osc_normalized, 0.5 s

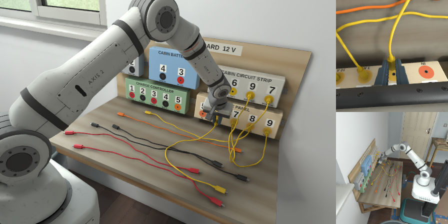R 749 -179 66, 45 7 -89, -14 99 0, 13. Camera -70 -435 547, 75 47 -48, 55 -83 6

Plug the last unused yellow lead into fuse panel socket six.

[0.145, 0.024, 0.009, -0.001, 0.050, -0.023, 1.00]
